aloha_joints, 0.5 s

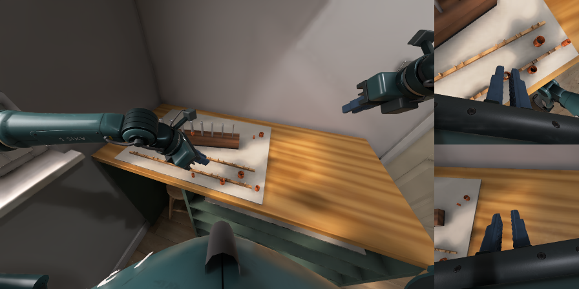R joints 126 79 -102 120 -99 76 42, 473 -349 232, 64 0 -76, 0 -100 0, 15. L joints 96 49 -99 127 -104 49 25, 415 52 83, 31 -53 -79, -86 -51 0, 10. Torso joints 266. Base. Head 1 42. Camera 113 2 418, 74 2 -67, 3 -100 0
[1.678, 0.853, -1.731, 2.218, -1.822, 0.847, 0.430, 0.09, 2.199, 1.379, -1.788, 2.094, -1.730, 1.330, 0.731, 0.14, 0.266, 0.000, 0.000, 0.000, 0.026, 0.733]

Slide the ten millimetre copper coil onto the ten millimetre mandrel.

[1.775, 0.491, -1.656, 1.893, -2.026, 1.292, 1.292, 0.00, 2.200, 1.378, -1.787, 2.093, -1.728, 1.331, 0.731, 0.14, 0.265, 0.000, 0.000, 0.000, 0.027, 0.733]
